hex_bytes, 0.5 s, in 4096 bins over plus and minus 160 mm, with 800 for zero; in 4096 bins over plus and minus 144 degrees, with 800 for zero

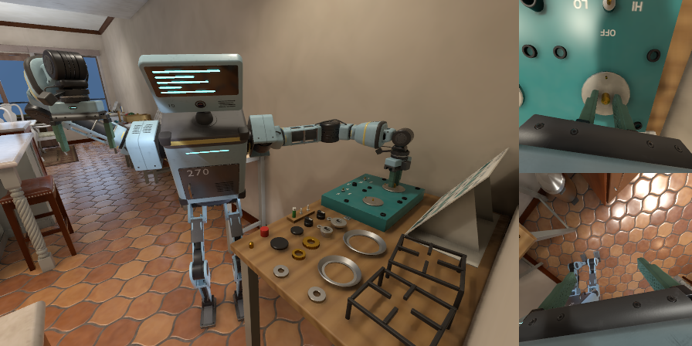R -493 147 649, 0 100 0, -98 0 -21, 110. L 586 419 944, 0 100 0, 88 0 47, 27. Base. Camera 1343, -1 35 94, 100 2 0

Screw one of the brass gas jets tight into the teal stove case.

800800800800800800000800801800805802570C22800800800
